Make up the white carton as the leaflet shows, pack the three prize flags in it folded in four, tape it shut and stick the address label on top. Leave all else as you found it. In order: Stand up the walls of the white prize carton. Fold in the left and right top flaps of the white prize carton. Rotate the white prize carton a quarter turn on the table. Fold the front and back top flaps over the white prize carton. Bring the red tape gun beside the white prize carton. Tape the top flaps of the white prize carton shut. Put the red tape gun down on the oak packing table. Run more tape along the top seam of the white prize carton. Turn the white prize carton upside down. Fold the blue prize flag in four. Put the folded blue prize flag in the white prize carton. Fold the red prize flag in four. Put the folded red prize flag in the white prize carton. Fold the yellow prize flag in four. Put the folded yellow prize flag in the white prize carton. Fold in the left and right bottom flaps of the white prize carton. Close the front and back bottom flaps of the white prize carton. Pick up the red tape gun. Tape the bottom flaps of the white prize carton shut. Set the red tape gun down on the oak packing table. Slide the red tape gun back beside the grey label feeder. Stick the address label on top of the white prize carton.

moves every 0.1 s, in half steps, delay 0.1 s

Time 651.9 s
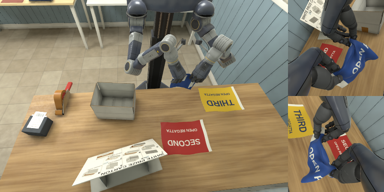C557 R550658385498597524569519430000t516540625i522553627m504551625r488547621l472549609e484661406 L575658386498597524559481578000t516464625i521448626m504449626r487453622l472451609e639655427

hold
R500498503
L501500502
hold
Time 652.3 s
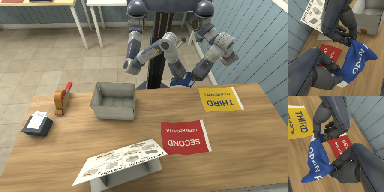C557 R550655385498597526569520431000t516540625i522553627m504551625r488547621l472549609e483658405 L575655386498597526559481578000t516464625i521448626m504449626r487453622l472451609e640652426

hold
hold
B500498500
B500491499
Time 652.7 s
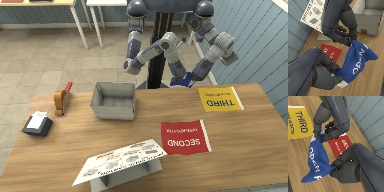C557 R550655385498597526569520431000t516540625i522553627m504551625r488547621l472549609e484658405 L575655386498597526559481578000t516464625i521448626m504449626r487453622l472451609e640652426

B501481497
B501471495
B501461494
B501453493
